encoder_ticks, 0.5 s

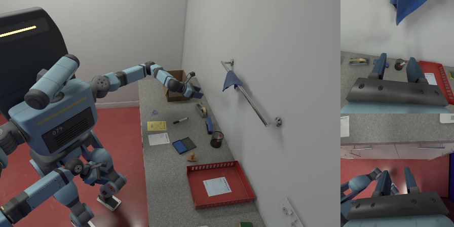R joints 87 42 -94 132 -121 57 43, 454 -64 242, 35 50 -79, 82 -57 0, 34. L joints 55 83 -43 116 26 -83 -107, 566 627 423, 66 66 -37, 71 -71 0, 50. Torso joints 415. Camera 1023 -359 1179, -42 62 -66, 81 59 4
3039,2525,974,3549,673,2694,2542,34,2678,2996,1556,3372,2347,1107,831,50,415

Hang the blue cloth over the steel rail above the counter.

3039,2525,974,3548,673,2694,2542,34,2656,3016,1556,3425,2511,1043,861,50,415
